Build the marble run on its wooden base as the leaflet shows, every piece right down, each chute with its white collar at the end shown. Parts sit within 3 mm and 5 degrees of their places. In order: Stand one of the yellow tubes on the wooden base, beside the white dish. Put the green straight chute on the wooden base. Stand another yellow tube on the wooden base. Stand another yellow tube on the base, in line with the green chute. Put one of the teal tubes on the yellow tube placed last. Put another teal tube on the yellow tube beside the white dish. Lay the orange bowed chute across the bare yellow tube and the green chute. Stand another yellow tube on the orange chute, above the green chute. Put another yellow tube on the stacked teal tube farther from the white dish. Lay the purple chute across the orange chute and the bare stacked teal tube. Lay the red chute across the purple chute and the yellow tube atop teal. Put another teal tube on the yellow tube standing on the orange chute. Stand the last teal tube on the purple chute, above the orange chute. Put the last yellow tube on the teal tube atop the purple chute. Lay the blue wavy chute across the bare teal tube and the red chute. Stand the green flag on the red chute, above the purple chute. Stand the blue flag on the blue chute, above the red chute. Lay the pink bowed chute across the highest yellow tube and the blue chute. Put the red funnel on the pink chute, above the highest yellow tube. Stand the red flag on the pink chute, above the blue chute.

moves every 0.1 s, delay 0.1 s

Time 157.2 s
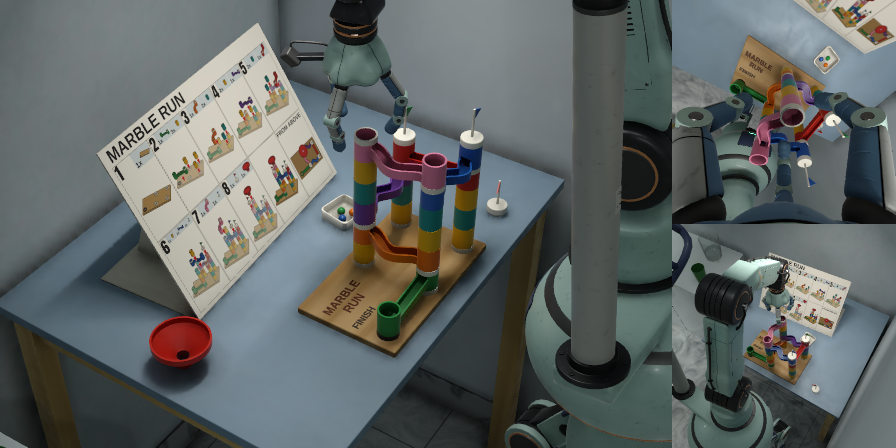C541 R504732569503600501552498585088t500447647i545526647m455526647e570622541

R457512469
R457515468500499501500i501501500
R458518468500498502500
R458519468499498502500
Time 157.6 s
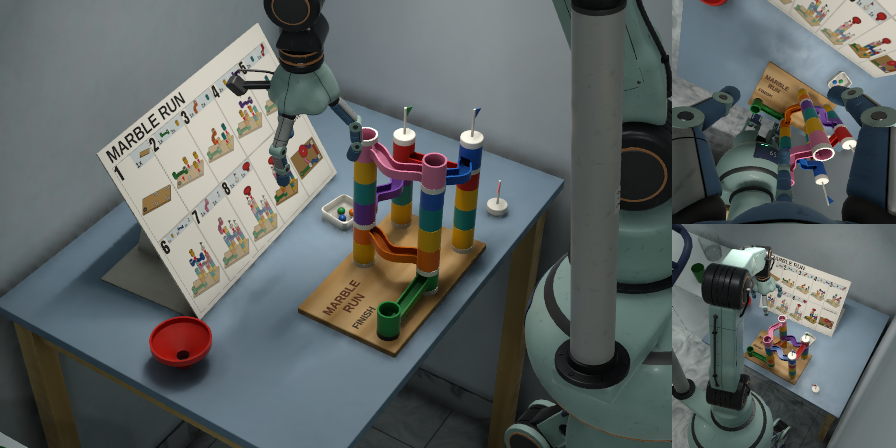C541 R486736555503600501551497586108t500438646i554531646m446531646e556627541

R459520469499498501500
R459523469499498501500
R459525470499498502500
R461527471499498502500
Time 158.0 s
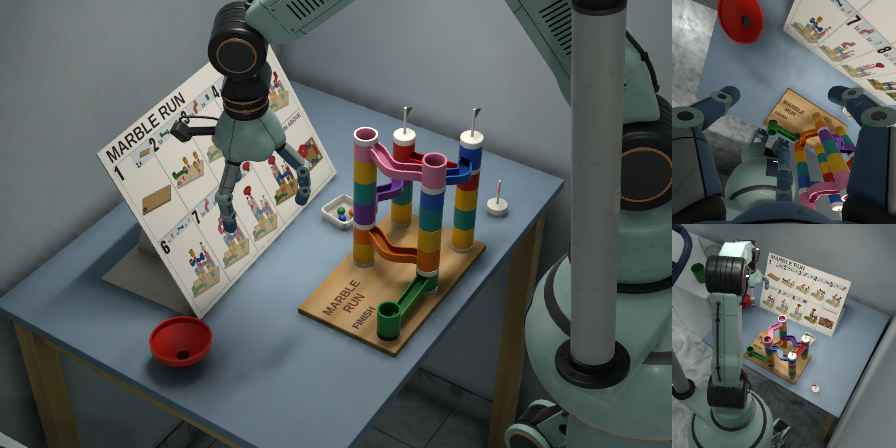C541 R466747539502600501548498588108t500438646i554531646m446531646e536638536

R463530473
R464534474500498501500
R468539476
R472543479499499502500
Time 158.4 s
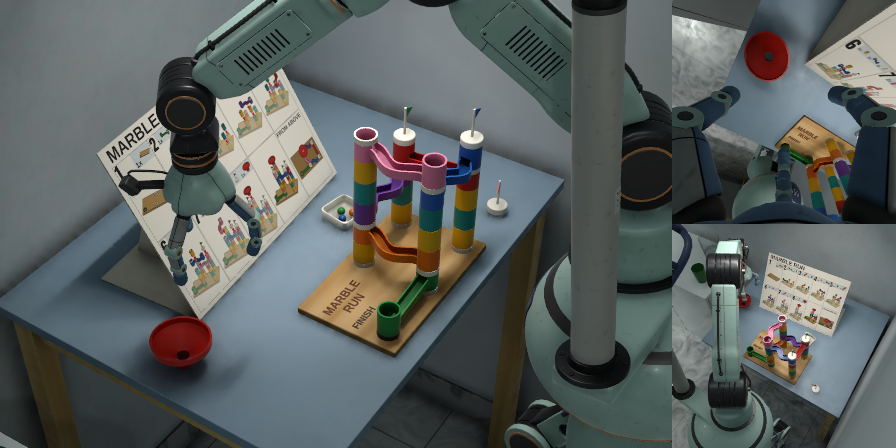C541 R452758528502600501546499589108t500438646i554531646m446531646e524648532

R479545485
R486543491
R493533496
R497523498
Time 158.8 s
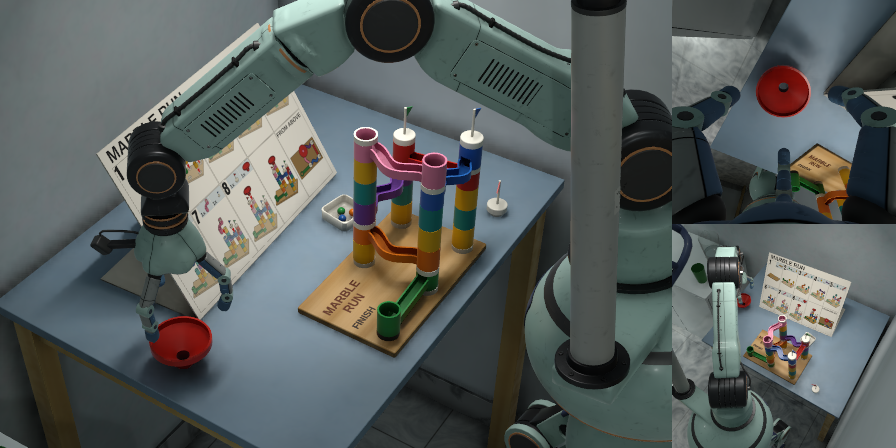C541 R442779521501600500545500589108t500438646i554531646m446531646e511666528

R499511500
hold
hold
hold
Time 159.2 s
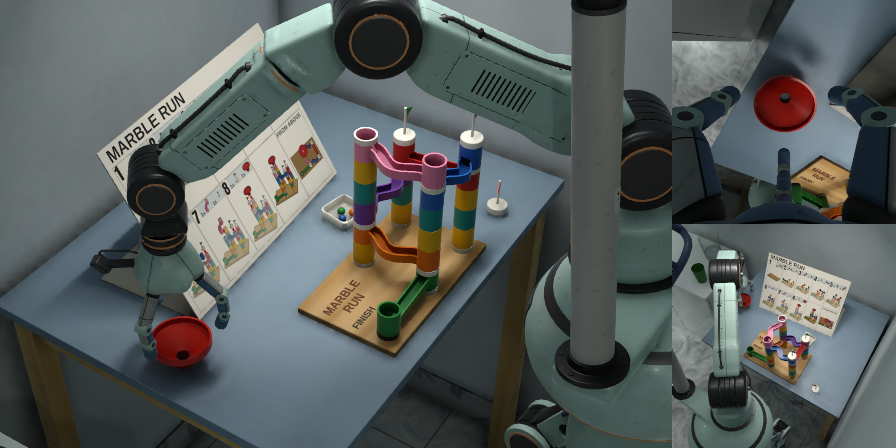C541 R442783521500600500545500589108t500438646i554531646m446531646e511667528

hold
R501504501
R502509501
R502513501
R501514501
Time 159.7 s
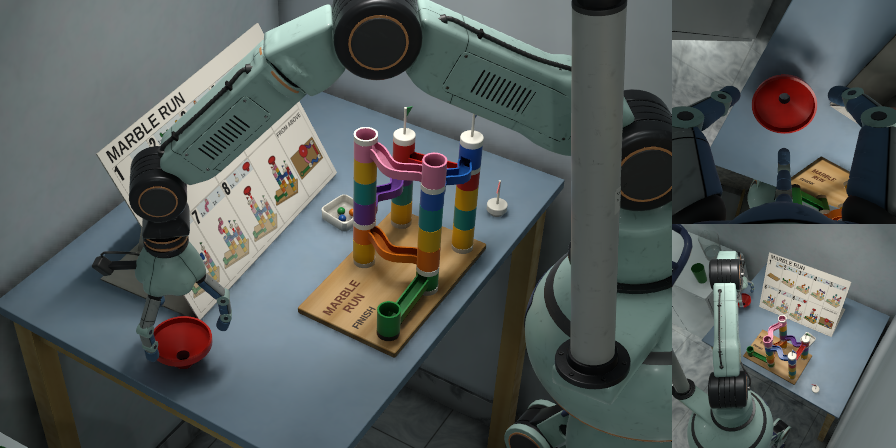C541 R442785521500600500545500589108t500438646i554531646m446531646e510669528

R500513501
R500511501t500507500i494497500m506497500
R500508501t500513500i489494500m511494500
R500504500t500508500i495497500m505497500
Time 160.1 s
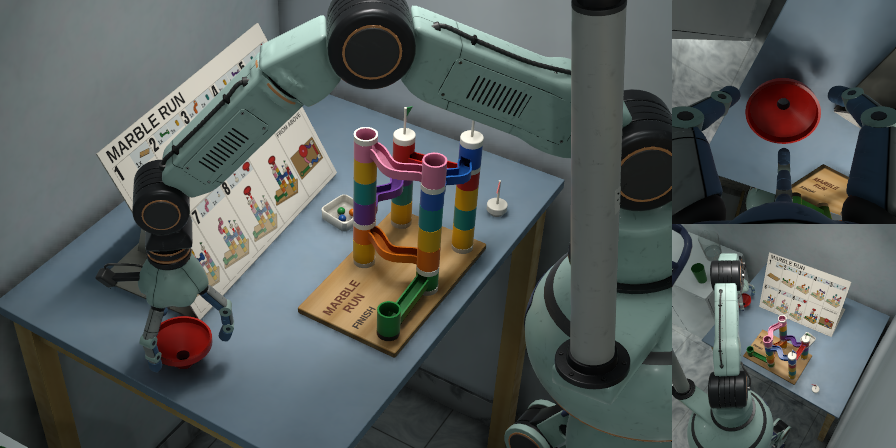C541 R442791521500600500545500589102t500441646i551530646m448530646e508672528

R500501500t500507500i490494500m510494500
Rt500496500i496498500m504498500
Rt500497500i495497500m505497500
Rt500511499i480488496m520488496
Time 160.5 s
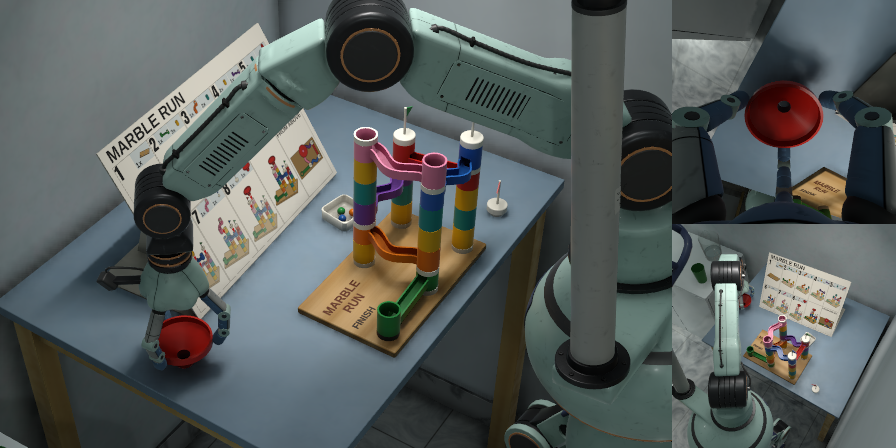C541 R442791521500600500545500589087t500447647i544525647m456525647e508672528

Rt500527496i465480489m535480489
Rt500530495i463479487m537479487
R500498500t500523496i470483491m530484491
R500490500t500517498i477487495m522488495
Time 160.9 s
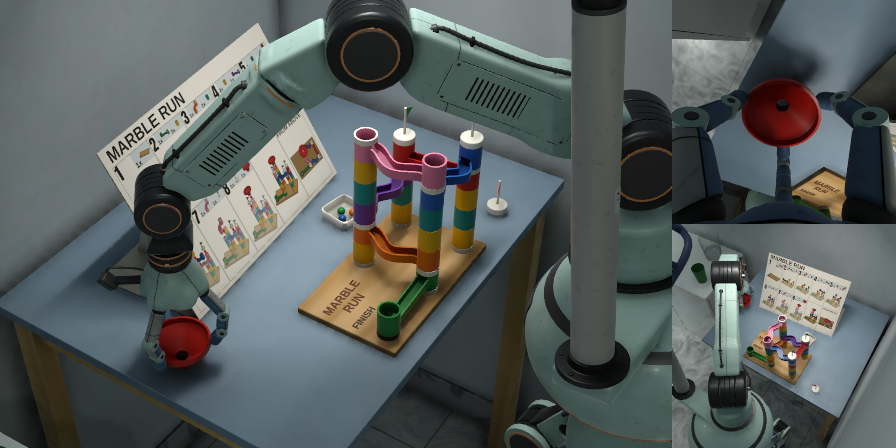C541 R442791521500600500545500589082t500447647i541523646m459523646e508671528

R501481501t500512499i482490497m517492497
R505469503t500508499i486493498m513494498
R510459506500499500500t500506500i489494499m510495499
R516454511t500505500i490495499m509496499
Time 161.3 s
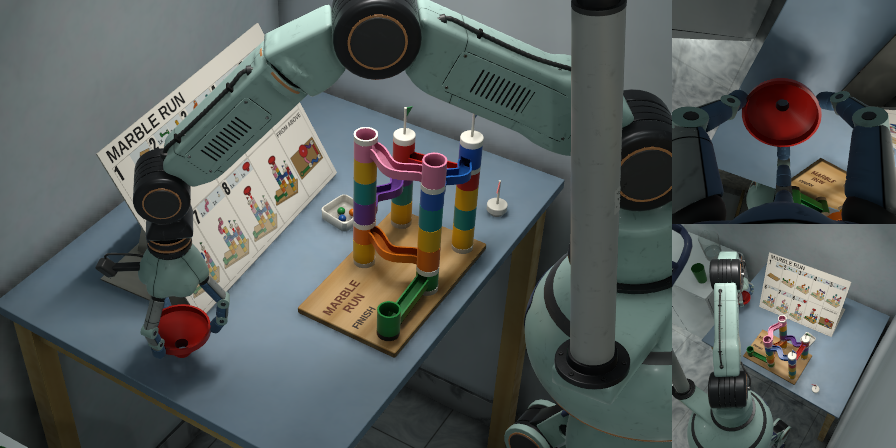C541 R444781522500600500545500589083t500446646i542524646m459523646e514662529

R521455515500499499500t500506500
R526458519t500508500i488494499m511495499
R530461521500499499500t500510500i486493498m513494498
R532463523500498499500i486492498m514493498
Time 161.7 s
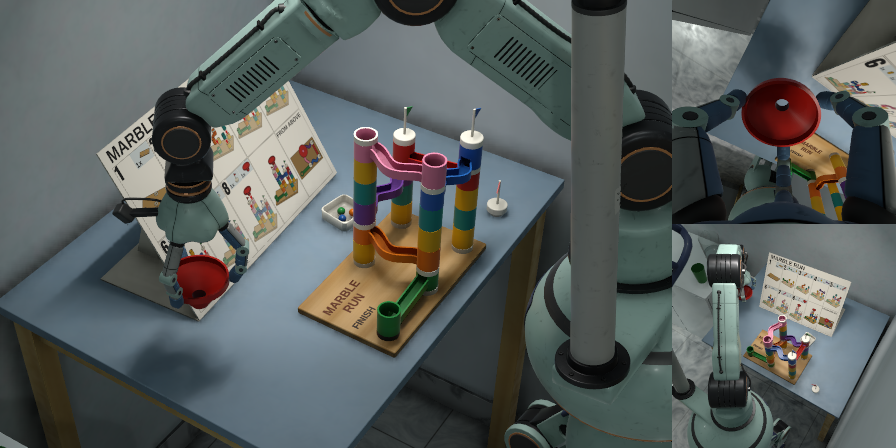C541 R452764528499600500544501590084t500446646i542524647m458523646e523650533

R534465524
R535468525501498499500m513493498
R536470526i486493498
R537471526500499499500
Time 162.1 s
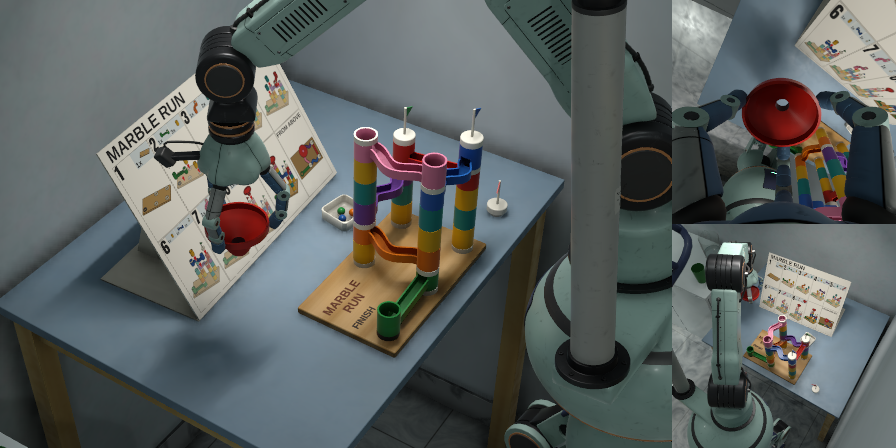C541 R466748539499600500541500591083t500446647i542524647m459523646e539636537

R537472526500498499500
R538473527500498499500
R539474528
R539474528500499499500
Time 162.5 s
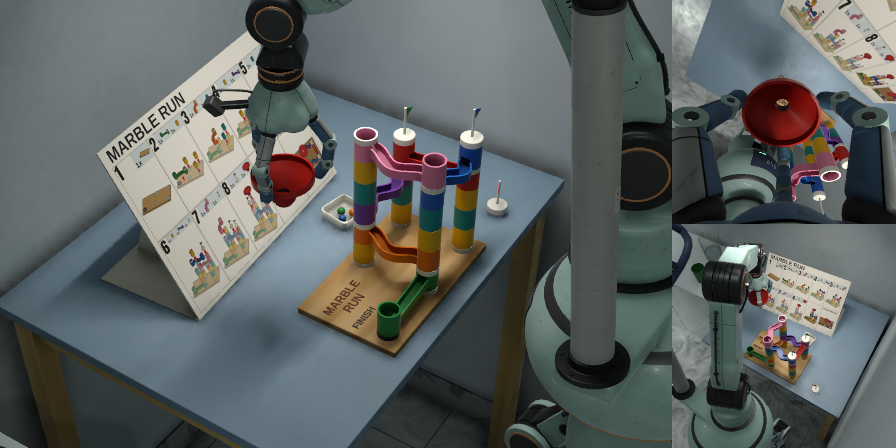C541 R484734552499600500539501592083t500447647i542524647m459523646e560625540

R539474528500498499500
R538476528
R539477528501499499500
R537481526
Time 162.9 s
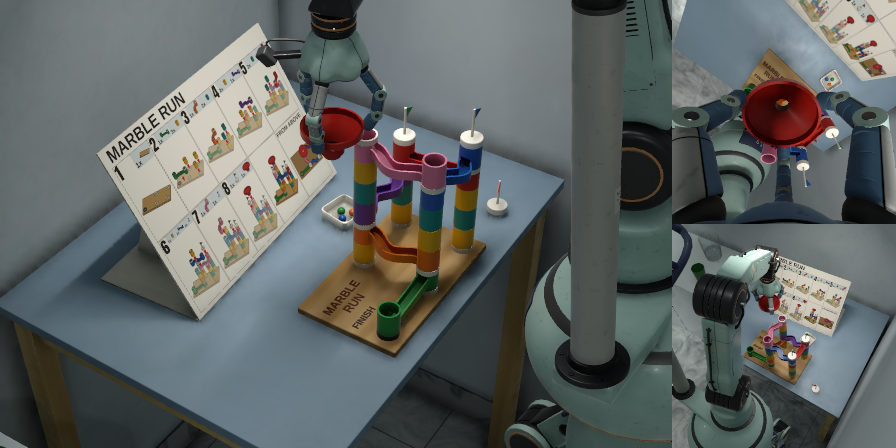C541 R499725563499600499538501593083t500447647i542524647m459523646e573621539

R533485524
R524494518
R514501511
R506503505
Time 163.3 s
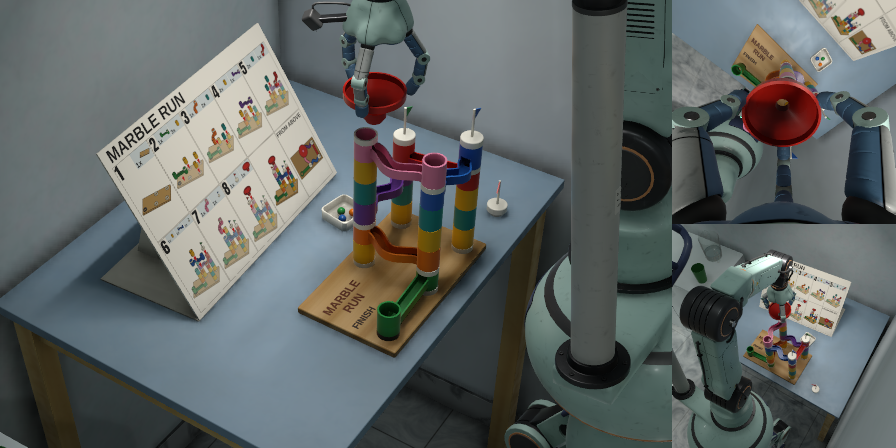C541 R513718573499600500537501593083t500447647i542524647m459523646e583619535

hold
hold
hold
hold
R496502500
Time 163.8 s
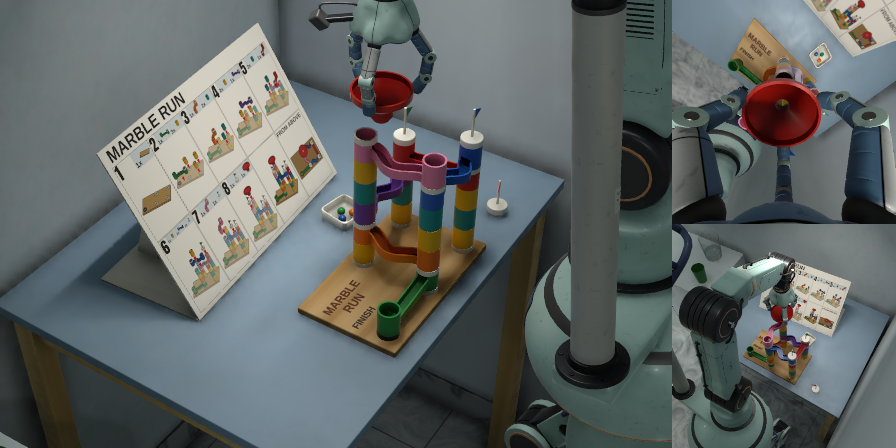C541 R515719574500600500537500593083t500447647i542524647m459523646e583619535

R491505501499500501500t500508499i487492498m512494498
R490506501
R492505501499500501500
R494505500499500501500
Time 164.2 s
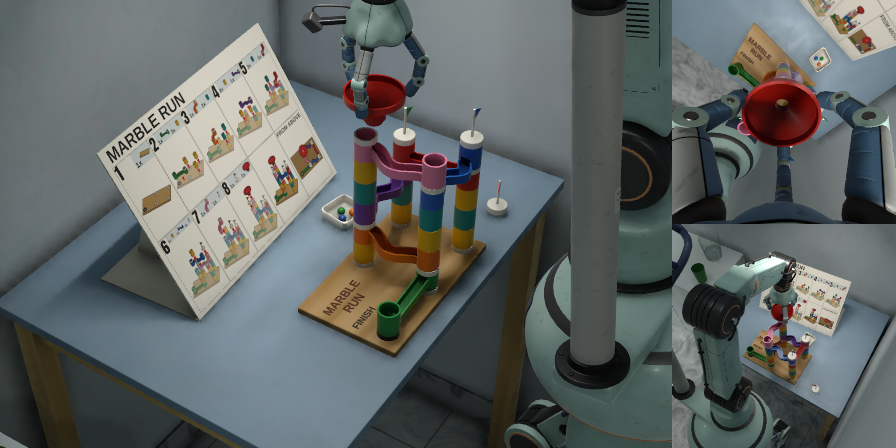C541 R512721574499600499537501593084t500446646i542523647m459523646e580620537

R495505500499500501500
R497508500t500508500i488493498m511494499
R499510500
R500510500
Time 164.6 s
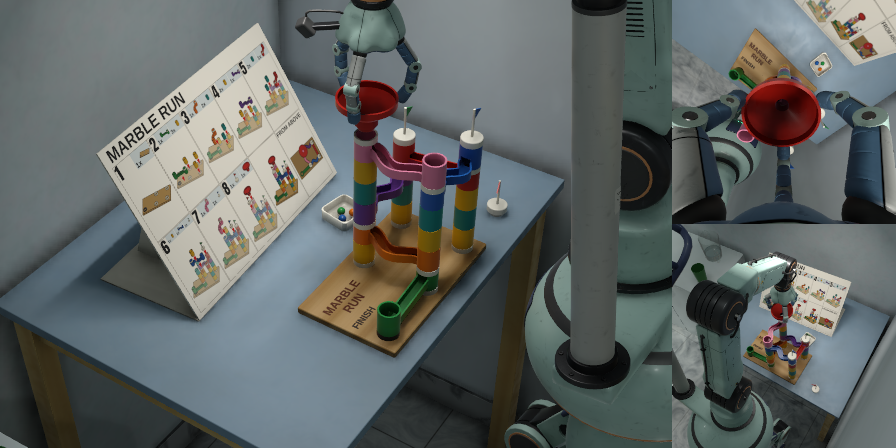C541 R509724574498600498537503593084t500446646i542523647m459523646e578620538

R501508500
R501506500
R500504500
R499504500
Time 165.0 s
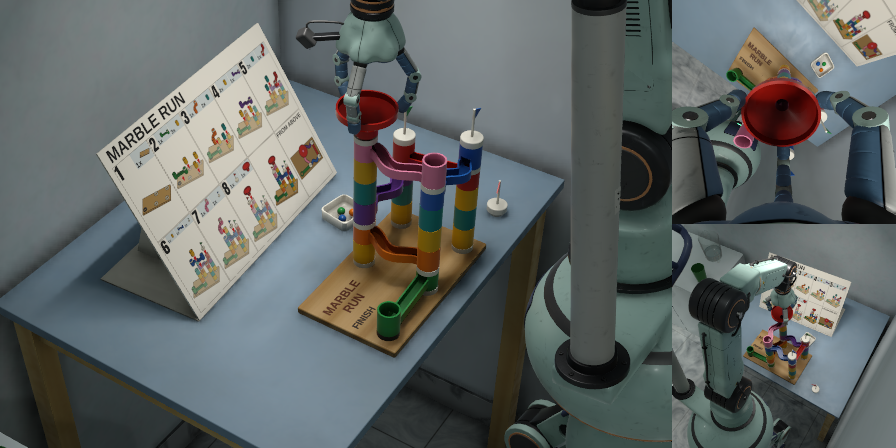C541 R510727574498600498537503593084t500446646i542523646m459523647e576620539

R500503500
hold
R500502500
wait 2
Rt500505500i493497499m506497499
R500501500t500501500i500500501m500500501
Rt500498500i502501500m498501500
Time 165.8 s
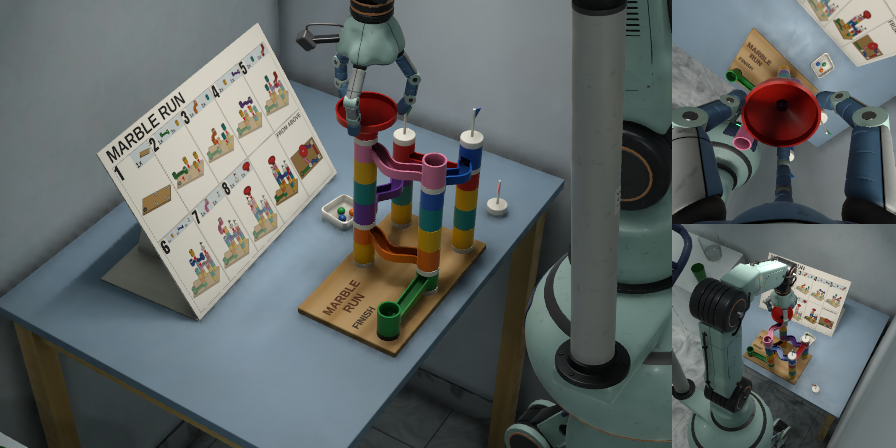C541 R510728574498600498537503593084t500446646i542523646m458523647e576621539

Rt500495500i504502500m496502500
R500500500t500489500i511506500m488507500
R500498500t500490500i511507500
R501490500t500497500i508505500m492506500
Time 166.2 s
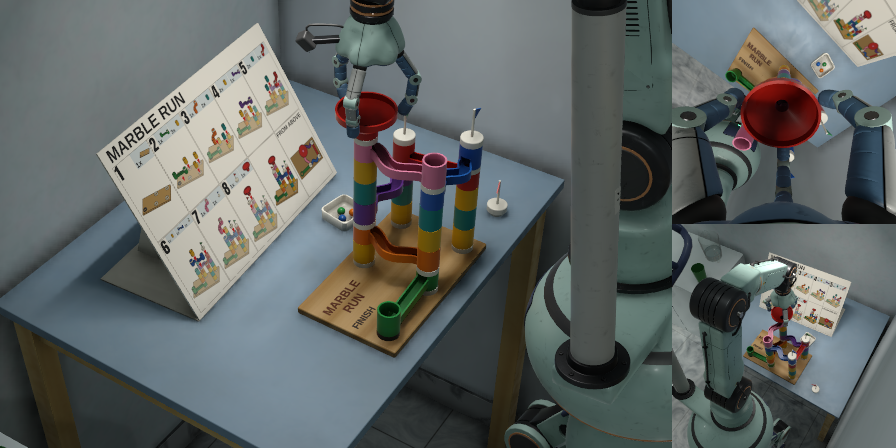C541 R510728574498600498537503593100t500438647i549527647m451527647e576621539

R503482502
R514478507i500501500
R526479514
R538485521
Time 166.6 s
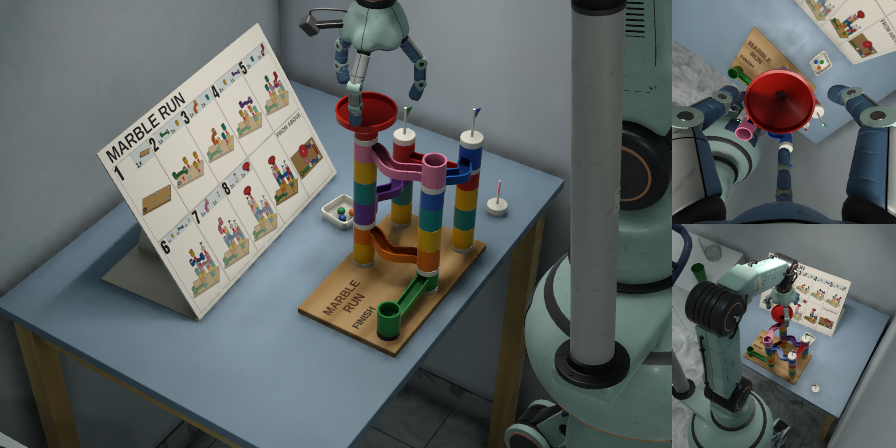C541 R512722576498600498537503593109t500437647i554531647m446531647e580620537

R544494525500499499500t500507500i495498500m504497500
R547501527t500512500i490494500m510494500
R548506528501499499500
R548508528501498499500t500507500i490494500m510494500
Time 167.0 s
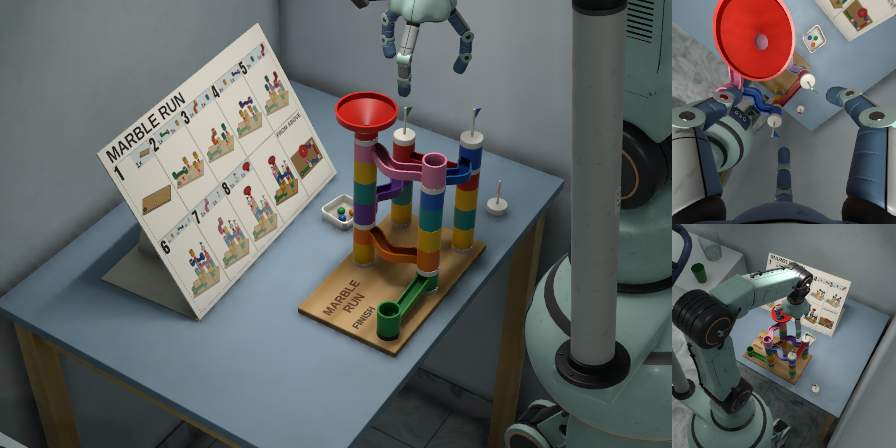C541 R530718586498600497536503593099t500443647i550529647m449529647e587619531

R548509527501498498500t500504500i490494500m510494500
R546510526t500503500i490494500m510494500
R541513523501499499500t500505500i490494500m510494500
R533526519501498498500t500511500i490494500m511494500
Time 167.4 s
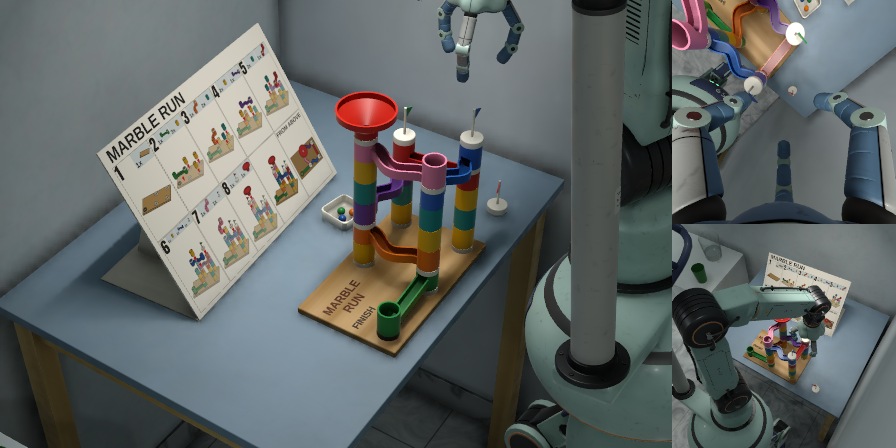C541 R551721598498600498534503594076t500451647i538522647m461522647e585619530

R525540515502498498500t500512500i495497500m505497500
R517549510t500512500i495497500m505497500
R512553507501498499500t500503499i494497498m506496498
R508555505t500512496i481489493m519489493
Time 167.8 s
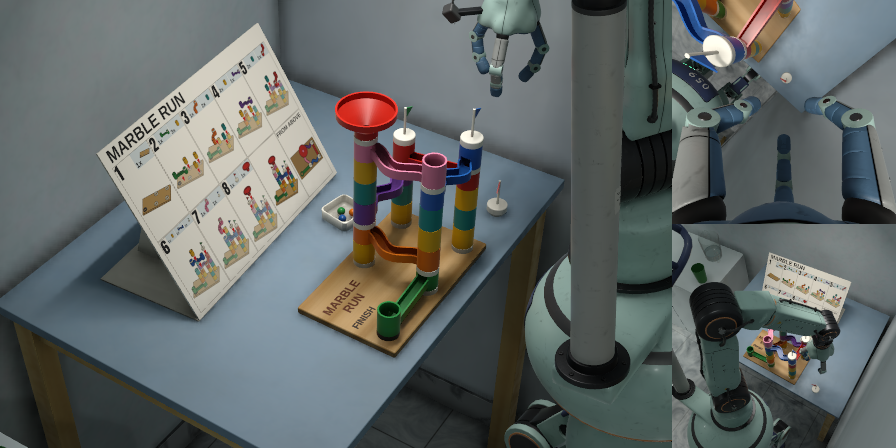C541 R563740605499600499531501595053t500465647i530517647m470517647e580621544

R505555503501499499500t500504499i495497498m505497498
R504556502501499499500t500512497i489494496m511494496
R502555501501499500500t500497503i510506504m490506504
R501552500t500496502
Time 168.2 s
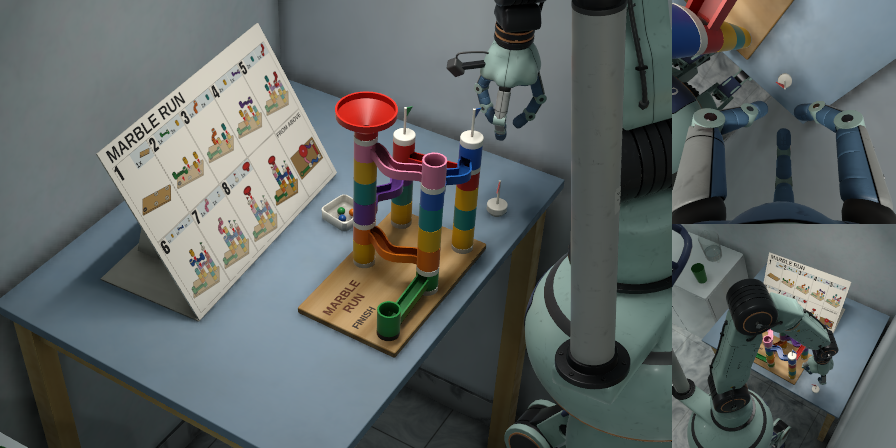C541 R565761607500600499530501595032t500471645i519511643m481511643e575626560

R501547500501499500500
R501534500
R500521500
R500510500
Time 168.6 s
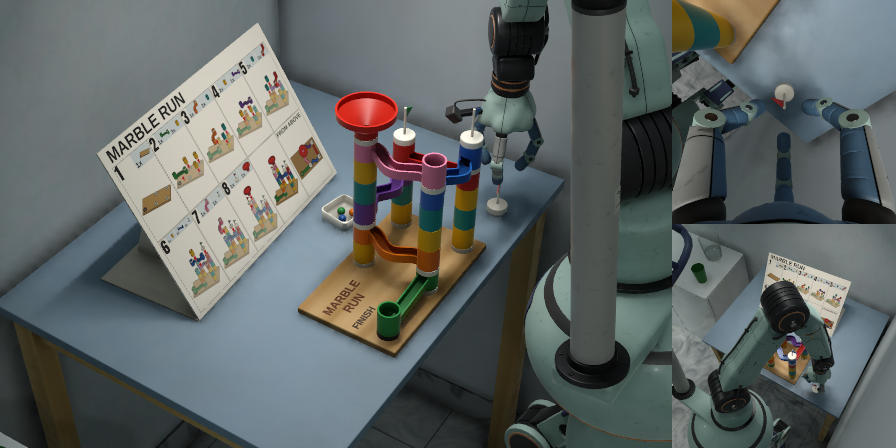C541 R565781607500600499529501596048t500468646i528516647m472516647e568637578

hold
hold
R500500500
hold
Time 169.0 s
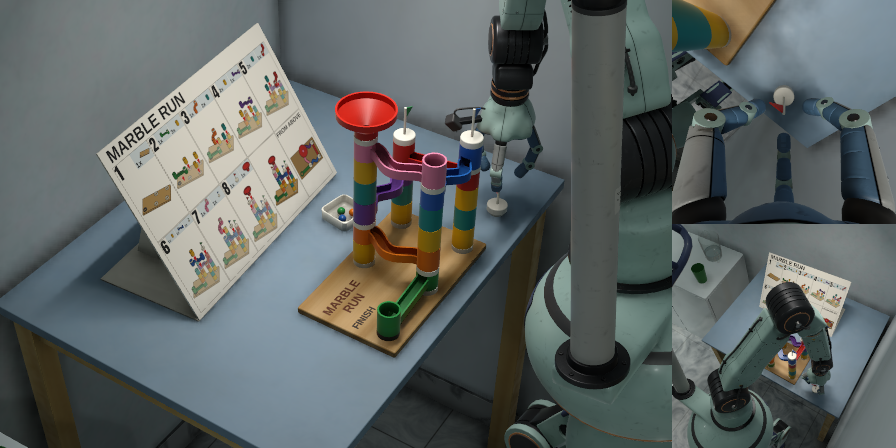C541 R565783607500600500529500596049t500468647i528516647m472516647e568638579

hold
R500506500
R500513500
R500518500
R501520500
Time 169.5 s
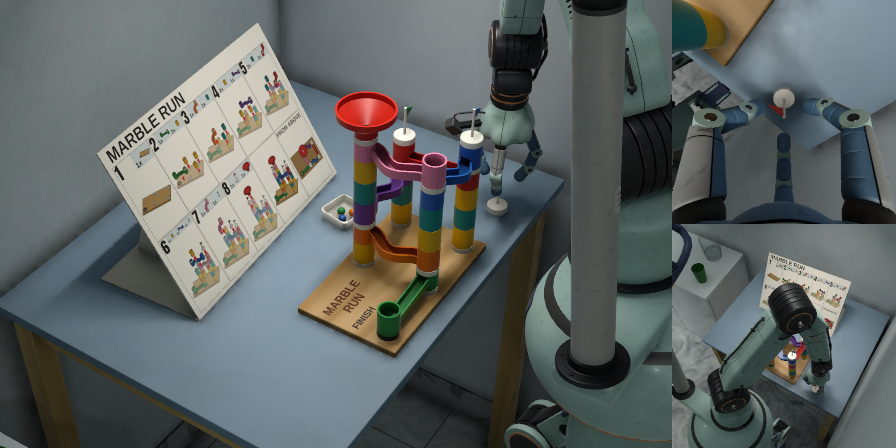C541 R565787607500600500529500596049t500467647i528516647m472516647e567641583

R500521500
R499521501
R499517501
R500513500t500506500i494497500m506497500
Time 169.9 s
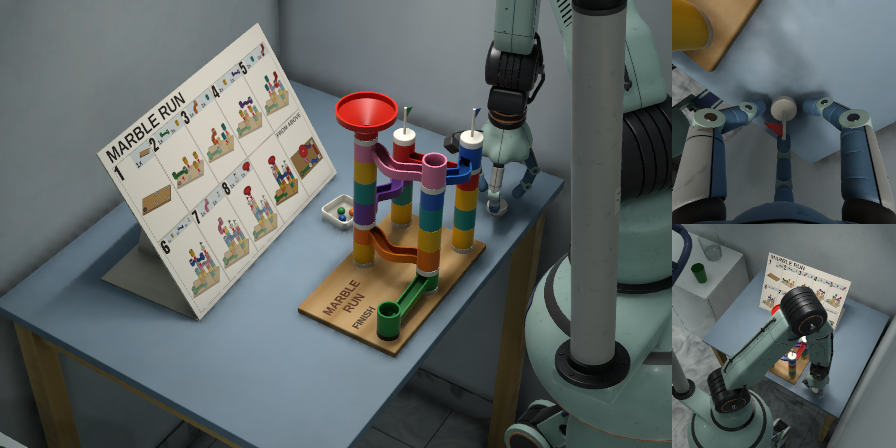C541 R566795607500600500529500596049t500467647i528516647m472516647e565647589

R500509500t500503500i496498499m504498499
R500505500t500513496i483490493m517490493
Rt500505500i495497500m505497500
hold
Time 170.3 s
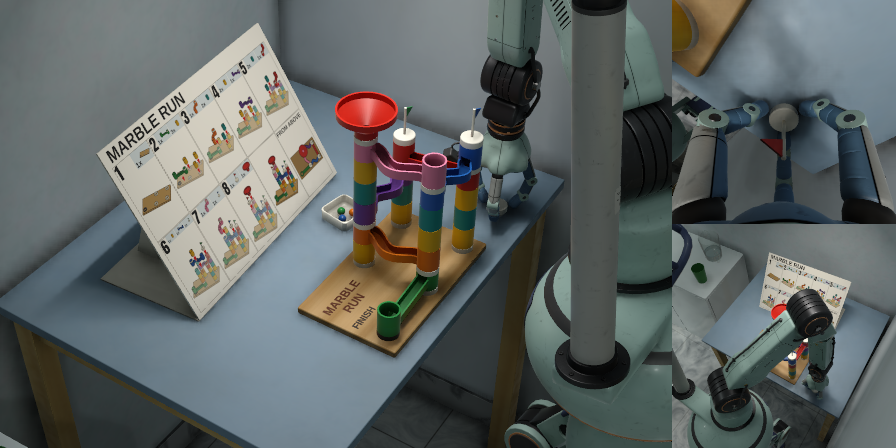C541 R566799607500600499528500596037t500473646i522513646m478513646e564651592

Rt500505498i494496498m507497498
Rt500517492i478487487m522488487
Rt500526485i467481475m533481475
hold
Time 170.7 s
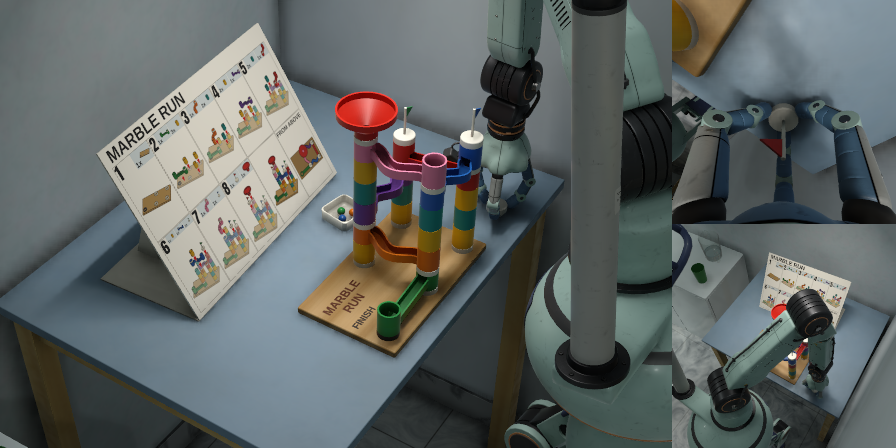C541 R566799607500600500529500596029t500476645i519511645m481511645e564651592

R500499500t500526486i467482476m532482476
R500491500t500526486
R500481500i468481476
R499468499
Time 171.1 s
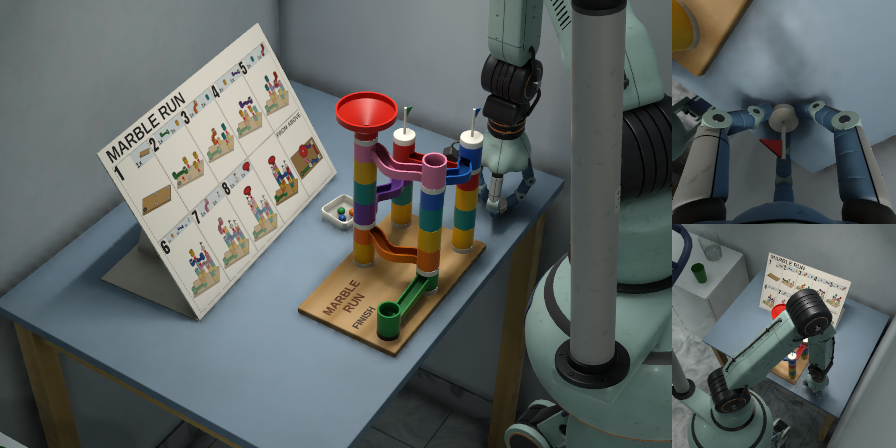C541 R565798607500600500528500596028t500477645i519511645m481510645e564649591

R499459499
R499453498
R498450498
R496448498
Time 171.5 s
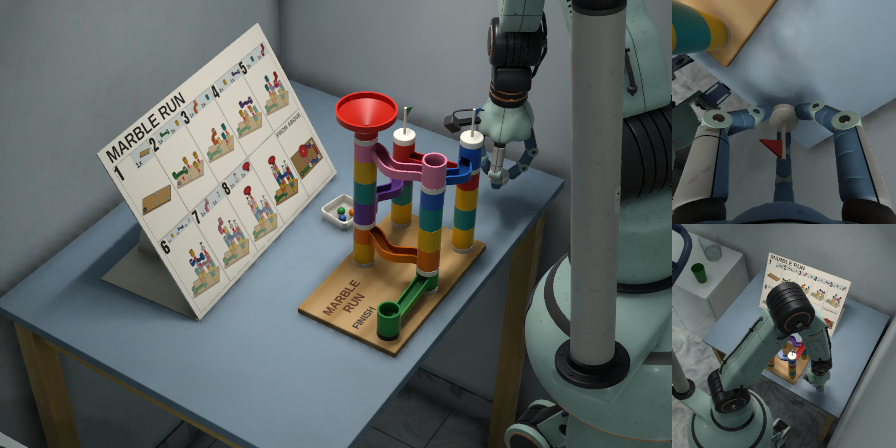C541 R565781607500600500528500596028t500477645i519511645m481510645e569636577

R493448497500499500500
R490449496500492500500
R488449495499482500500
R486454494499471500500
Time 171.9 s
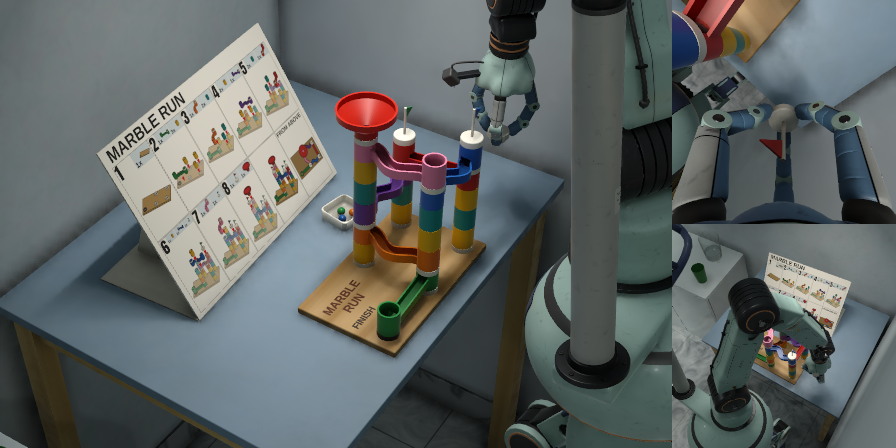C541 R562755605500600501520499598028t500477645i519511645m481510645e577622550

R484458494499462500500
R483464494499457500500
R483469492499456500500
R482474491499456500500i467481475m533483476
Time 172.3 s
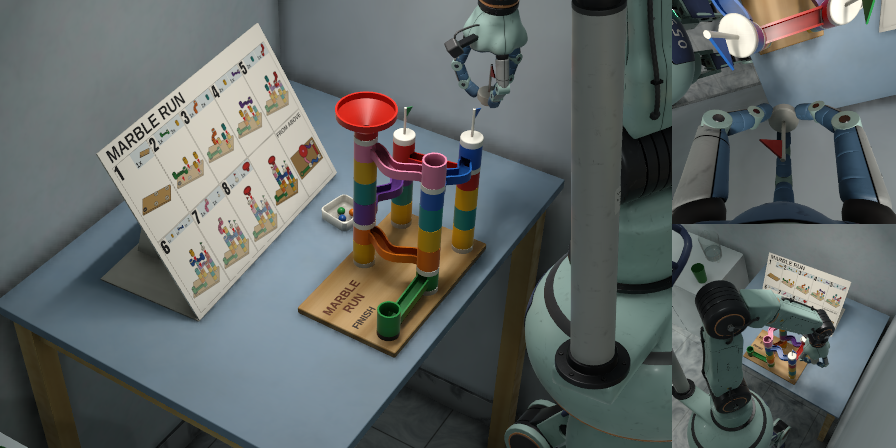C541 R556739603500600501471499596028t500477645i519511645m481510645e580620540

R481477491500456500500
R481480489500457500500
R481483487499457500500
R480486484499457500500
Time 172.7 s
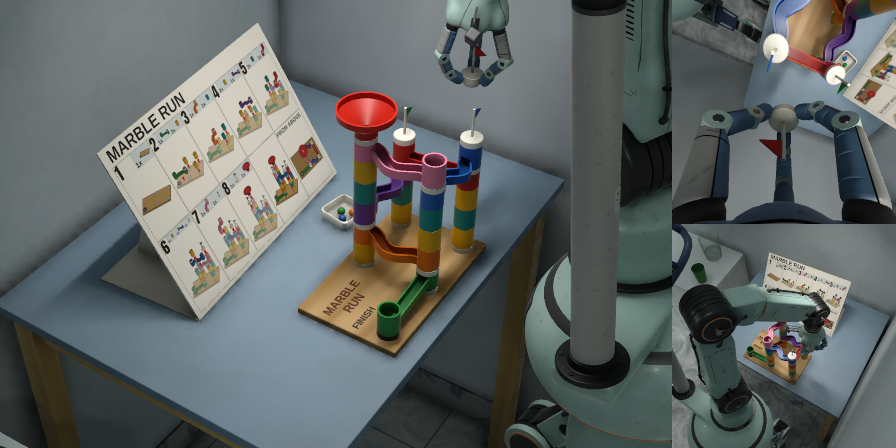C541 R547727597500600501414500550028t500477645i519511645m482511645e585619532

R480490482500458500500
R481493479500457501500
R483496476499457501500
R485498472499457500500
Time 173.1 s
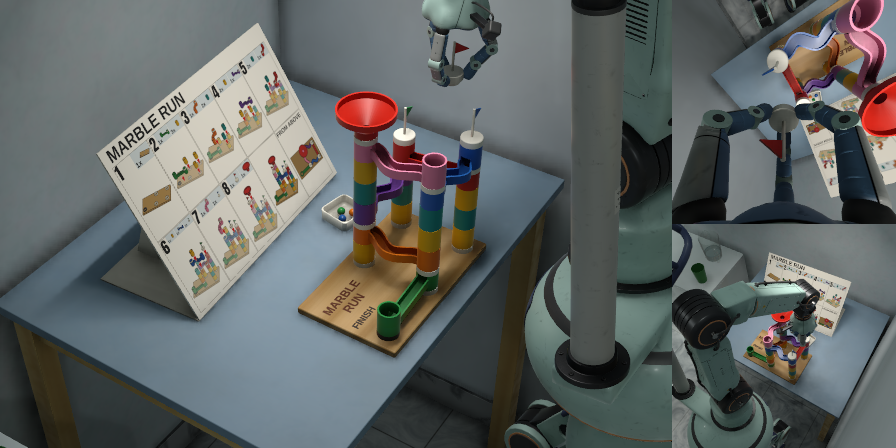C541 R540723590500600501400500495028t500477645i519511645m482511645e587618530

R487499468500457500500
R490500462500458500500
R493502457499460500500
R496505456499470501500
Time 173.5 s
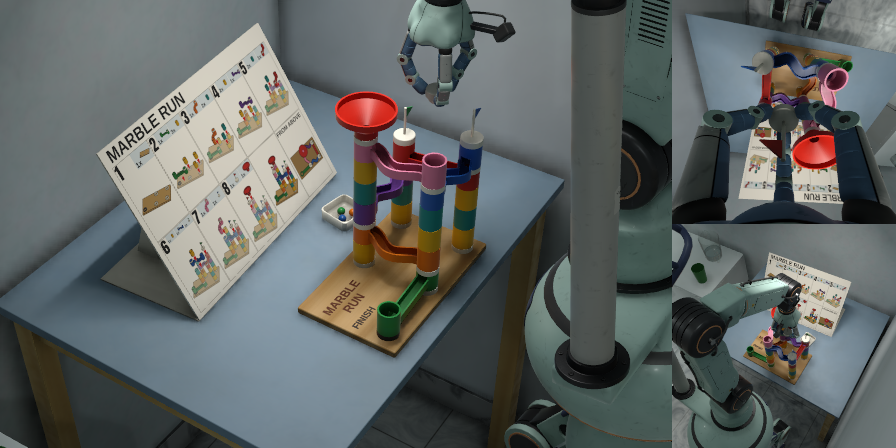C541 R534723573501600501429501429028t500477645i519511645m482511645e596618526

R498508460499481501500
R499510473499491500500
R499511485
R499507494499500500500
